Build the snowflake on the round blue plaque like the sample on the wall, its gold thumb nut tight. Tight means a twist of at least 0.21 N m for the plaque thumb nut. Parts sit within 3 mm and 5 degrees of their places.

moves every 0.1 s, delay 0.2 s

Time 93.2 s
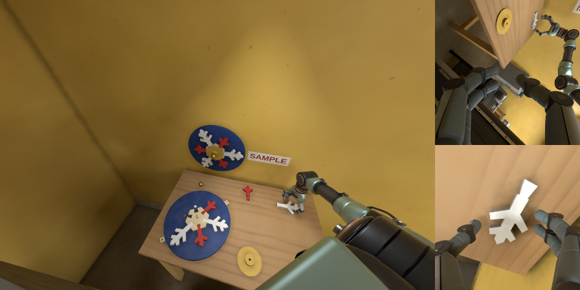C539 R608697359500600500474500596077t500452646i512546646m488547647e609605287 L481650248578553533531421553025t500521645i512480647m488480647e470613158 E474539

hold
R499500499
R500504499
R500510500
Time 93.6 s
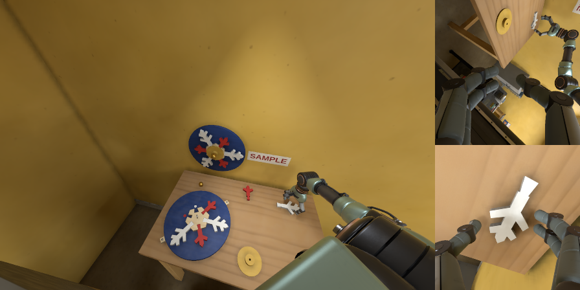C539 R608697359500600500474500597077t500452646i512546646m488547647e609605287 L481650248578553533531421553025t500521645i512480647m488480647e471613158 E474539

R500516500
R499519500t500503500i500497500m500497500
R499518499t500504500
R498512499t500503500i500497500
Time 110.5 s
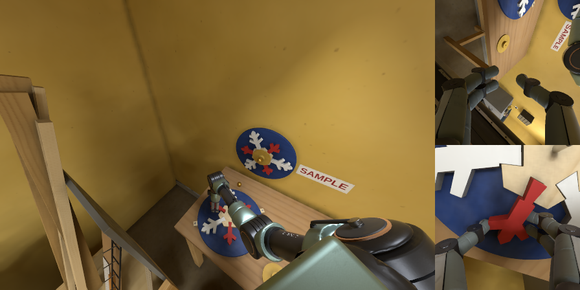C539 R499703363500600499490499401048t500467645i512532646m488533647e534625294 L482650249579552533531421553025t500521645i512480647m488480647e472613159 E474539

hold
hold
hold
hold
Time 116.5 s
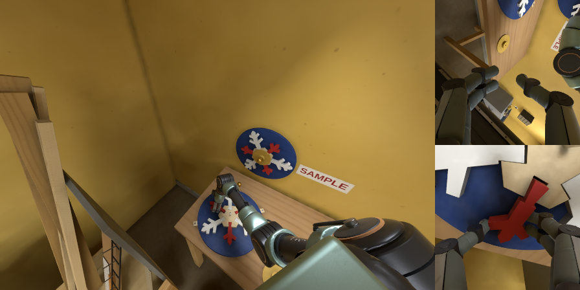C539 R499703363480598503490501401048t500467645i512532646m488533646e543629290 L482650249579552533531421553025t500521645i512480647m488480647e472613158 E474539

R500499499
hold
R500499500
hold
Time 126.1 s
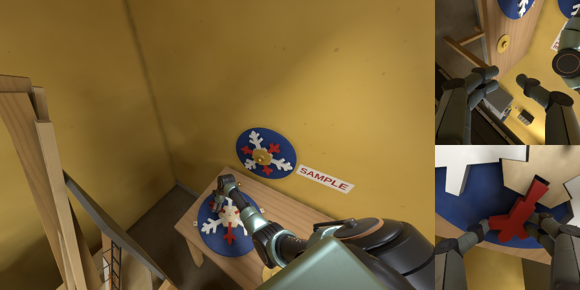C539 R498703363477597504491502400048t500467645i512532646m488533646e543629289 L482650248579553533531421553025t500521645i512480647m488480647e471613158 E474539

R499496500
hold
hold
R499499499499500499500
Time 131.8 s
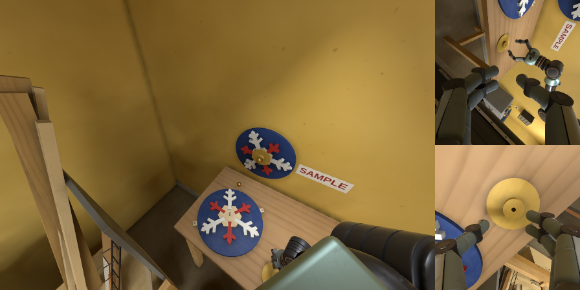C538 R563693283499600500511500401052t500465645i512534647m488534646e612601233 L481650249578553533531421553025t500521645i512480647m488480647e471613159 E474539

hold
hold
R499499500
hold
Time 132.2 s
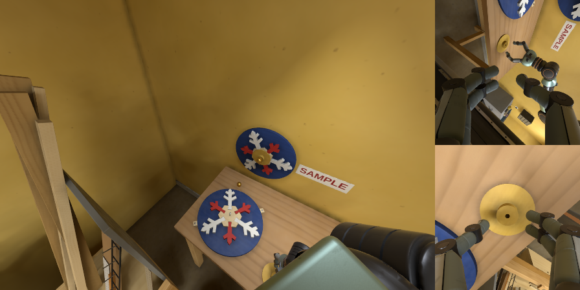C538 R565695281500600500511500401052t500465645i512534647m488534646e613600230 L482650249578553533531421553025t500521645i512480647m488480647e471613159 E474539

hold
hold
R498500501
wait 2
R500499500
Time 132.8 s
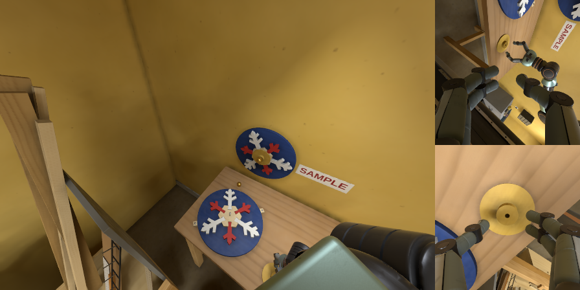C538 R564695281500600500511500401052t500465645i512534647m488534646e612600230 L481650249578553533531421553025t500521645i512480647m488480647e471613159 E474539

hold
R499503500500503500500
R499509500500506500500
R498516499500509500500
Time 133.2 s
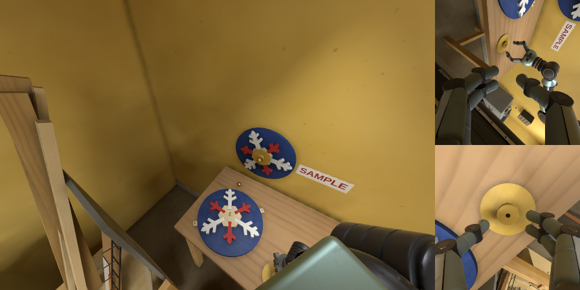C538 R564695281500600500511500401052t500465645i512534647m488534646e612600230 L481650249578553533531421553025t500521645i512480647m488480647e471613159 E474539

R498520499500509500500t500502500i500498500m500498500
R498519500500506500500t500503500
R499515500t500501500
R499508500t500509500i500491500m500491500
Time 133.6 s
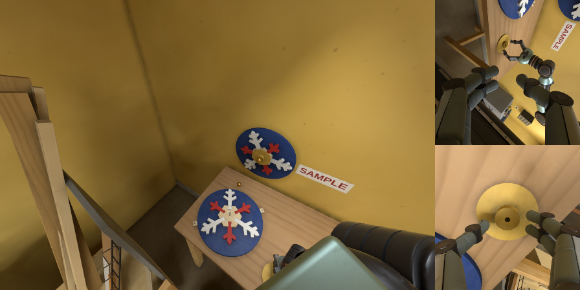C538 R564701281500600500500500400052t500465645i512534647m488534646e607604227 L481650249578553533531421553025t500521645i512480647m488480647e471613159 E474539

Rt500511500i500488500m500488500
R499500500t500511500i500488500m500488500
Rt500503499i500498499m500498499
Rt500508497i500496498m500495498
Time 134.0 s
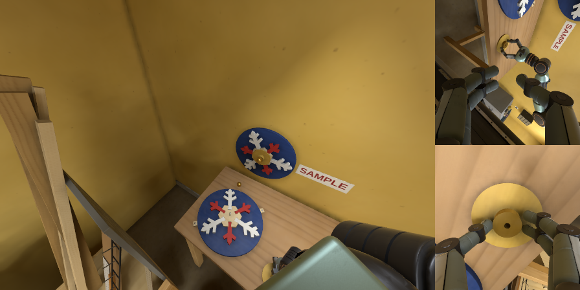C538 R564706281500600500498500400038t500472645i512527647m488527647e604607226 L482650249578553533531421553025t500521645i512480647m488480647e471613159 E474539

Rt500514495i500492497m500491497
Rt500514495i500490497m500489497
Rt500514496i500489497m500487497
R500493501t500514496
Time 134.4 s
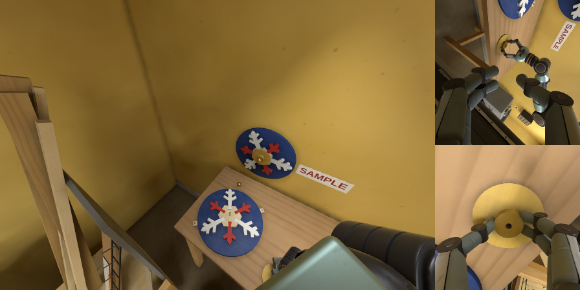C538 R564706281500600500498500400034t500474645i512525646m488526646e603607226 L482650249578553533531421553025t500521645i512480647m488480647e471613159 E474539

R500486501
R499477506500499499500
R498469514500497499500
R496467531500493500500
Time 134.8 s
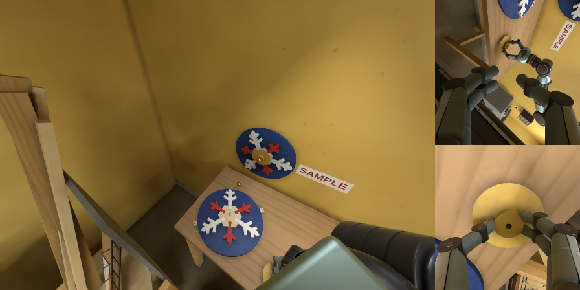C538 R564703281500600500498500400034t500474645i512525646m488526646e606605227 L482650249578553533531421553025t500521645i512480647m488480647e471613159 E474539

R494470547500488500500
R494481555500486500500
R494491554500487500500
R495496539500491500500
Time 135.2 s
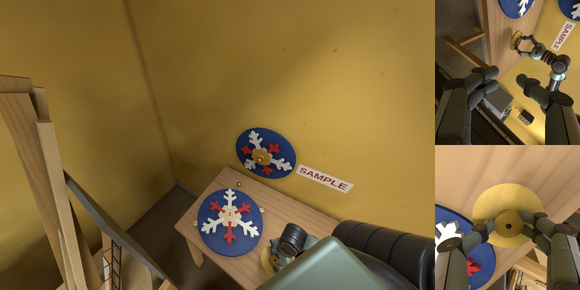C538 R562689296500600500512500401034t500475645i512525646m488526646e615602242 L481650249578553533531421553025t500521645i512480647m488480647e471613159 E474539

R496498521500495500500
R498499507500497500500
R499499501501499500500
hold
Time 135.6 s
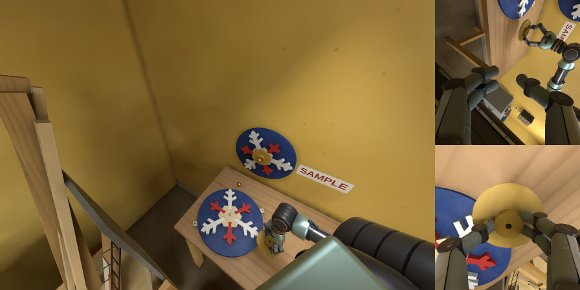C539 R561688310500600499523499403034t500475645i512525646m488526646e613608255 L482650248578553533531421553025t500521645i512480647m488480647e471613158 E474539

hold
hold
hold
B501500503
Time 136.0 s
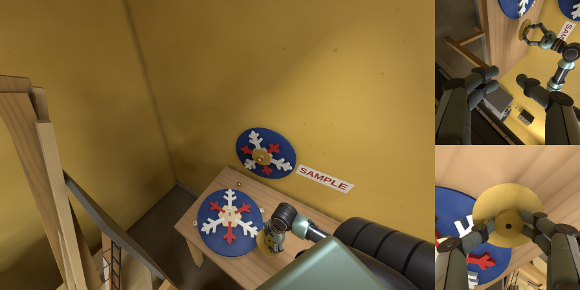C538 R560688311500600500524500403034t500475645i512525646m488526646e613608255 L481650249578553533531421553025t500521645i512480647m488480647e471613159 E474539

B506498513
B514495530
B523493547
B529492559
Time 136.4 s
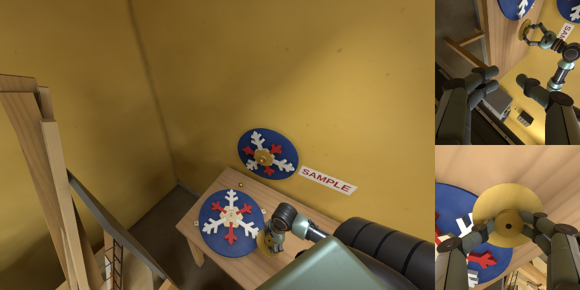C538 R560688311500600501524501403034t500475645i512525646m488526646e613608255 L481650249578552533531421552025t500521645i512480647m488480647e470614160 E474539

B531491565
R498500502499500500500 B532491566
B530492563
R499498497 B525494553
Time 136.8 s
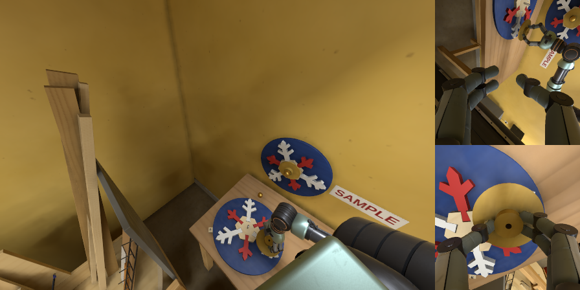C539 R560688311500600500524500403034t500475645i512525646m488526646e612608255 L481650249578553533531421553025t500521645i512480647m488480647e470614159 E474539

B517495538
B510497522
hold
hold
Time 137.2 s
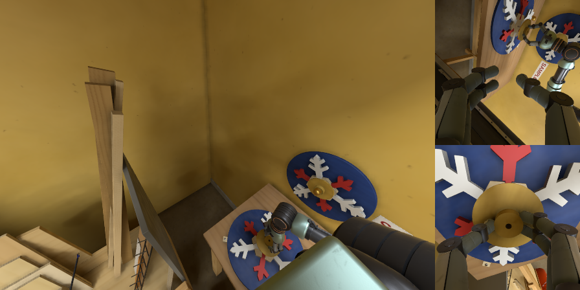C539 R561688310500600499524499403034t500475645i512525646m488526646e613608254 L482650248579553533531421553025t500521645i512480647m488480647e471613157 E474539

hold
hold
hold
hold
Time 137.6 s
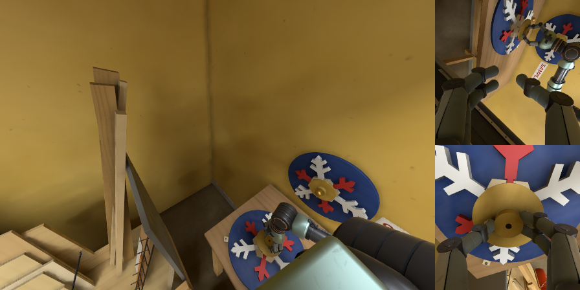C538 R560688311500600500524500403034t500475645i512525646m488526646e612608256 L481650249578553533531421553025t500521645i512480647m488480647e471613159 E474539

hold
hold
hold
hold
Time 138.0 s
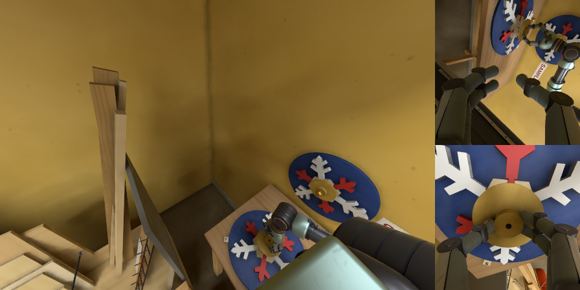C539 R561688311500600500524500403034t500475645i512525646m488526646e613608255 L482650248578553533531421553025t500521645i512480647m488480647e471613158 E474539

R499501500
R499504500
R499505500
R499505500
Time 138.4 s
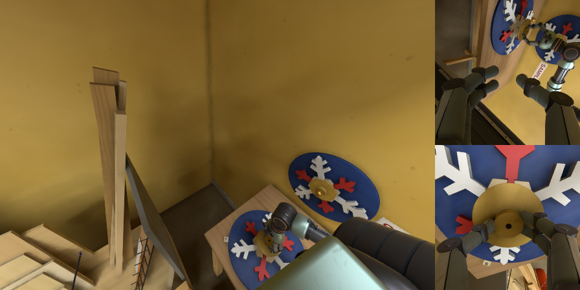C538 R560689311500600500524500403034t500475645i512525646m488526646e612608255 L481650249578553533531421553025t500521645i512480647m488480647e471613159 E474539

R499505500
R500505500
R500505500
R499505500
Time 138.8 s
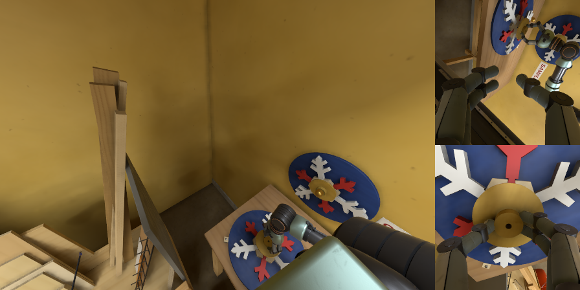C538 R560691311500600500524500403034t500475645i512525646m488526646e610611254 L481650249578553533531421553025t500521645i512480647m488480647e471613159 E474539

R499505500
R499505500
R499505500
R499505500
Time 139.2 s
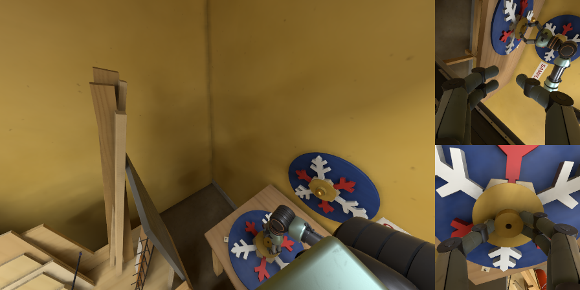C538 R560694311500600500524500403034t500475645i512525646m488526647e608612252 L481650249578553533531421553025t500521645i512480647m488480647e471613159 E474539

R499505500
R499505500
R499505500
R499505500
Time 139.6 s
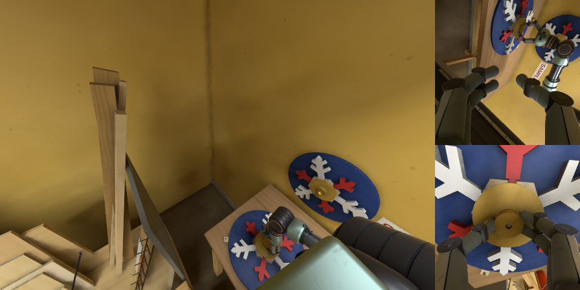C538 R560696311500600500524500403034t500475645i512525646m488526647e606614251 L481650249578553533531421553025t500521645i512480647m488480647e471613159 E474539

R499505500
R499505500
R499503500
hold
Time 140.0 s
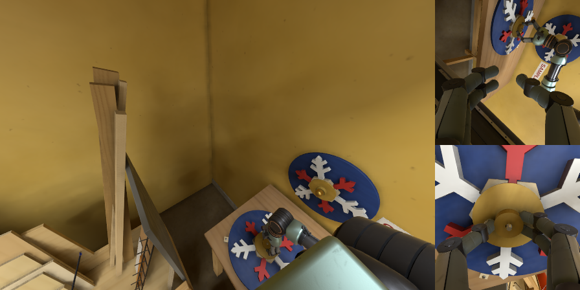C538 R560699311500600500524500403033t500475645i512525646m488526647e605615250 L481650249578553533531421553025t500521645i512480647m488480647e471613159 E474539

hold
Rt500510497i500493498m500491497
Rt500503499i500498499m500497499
R499499500t500499500i500501500m500501500
R499498500t500498500i500502500m500502500
R500493500t500497500i500503500m500503500
R500488500501500500500t500499500i500501500m500501500
R499482499i500499500m500499500
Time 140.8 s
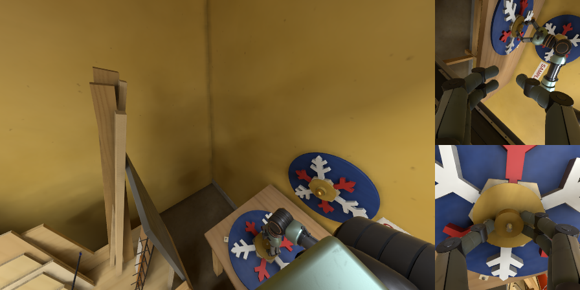C538 R560699311500600500524500403037t500473645i512527646m488528647e604616250 L481650249578553533531421553025t500521645i512480647m488480647e471613159 E474539

R500479499i500499500m500499500
R502484503500503500500
R506491508499509500500t500499500i500501500
R515496518499522500500
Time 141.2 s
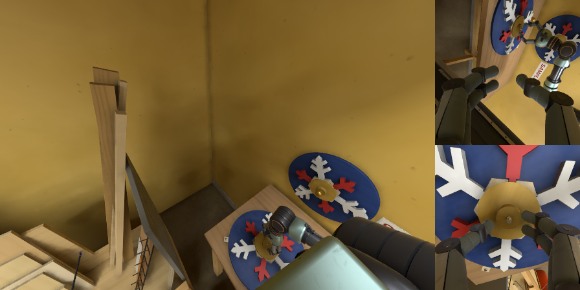C538 R560692311500600501524501403039t500472645i512527646m488528647e609611252 L482650249578553533531421553025t500521645i512480647m488480647e471613159 E474539

R524499529500534500500
R531500537500543500500
R534499542500549500500
R536499543500552500500
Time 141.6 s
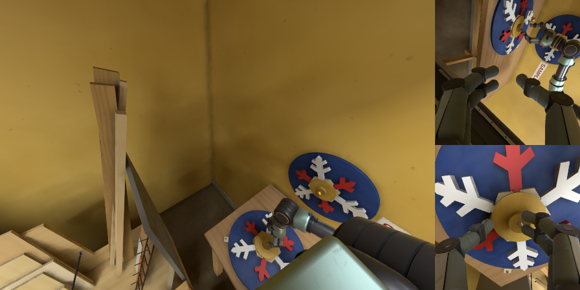C538 R567690318500600500494500400040t500471645i512528646m488528647e616605262 L482650249578553533531421553025t500521645i512480647m488480647e471613159 E474539

R536499543501552500500
R535499542501552500500
R534500541500550500500
R532507538500547500500
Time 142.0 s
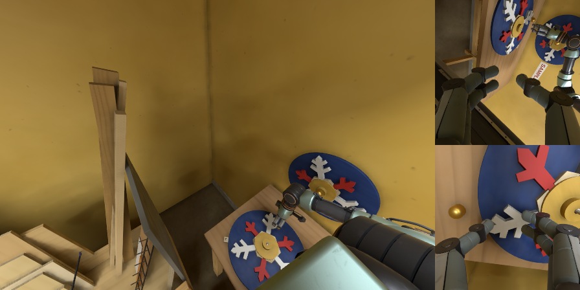C539 R582690336500600500428500430040t500471645i512528646m488528647e619597275 L481650248578553533531421553025t500521645i512480647m488480647e471613158 E474539

R527513532500540499500
R517515521501526499500
R508512511501513499500
R503507503500505499500
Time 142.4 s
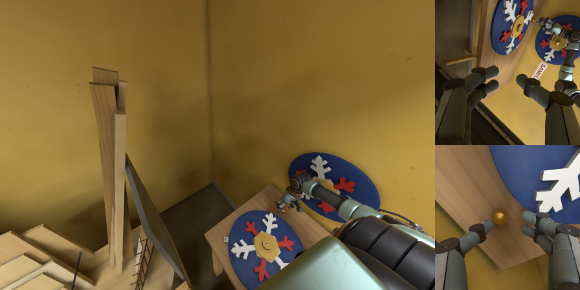C539 R596693353499600500400499492040t500471645i512528646m488528647e613603282 L481650248578553533531421553025t500521645i512480647m488480647e471613158 E474539

hold
R499499498501500500500
hold
hold
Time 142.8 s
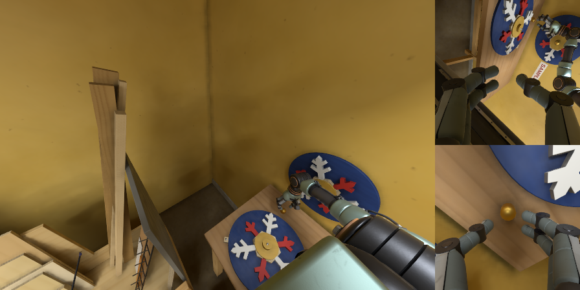C539 R598697356500600500400500504040t500471645i512528646m488528647e609607284 L481650248578553533531421553025t500521645i512480647m488480647e471613158 E474539

R499499500500504500500
R499500499500509500500
R499504498500517500500
R499510498500522500500
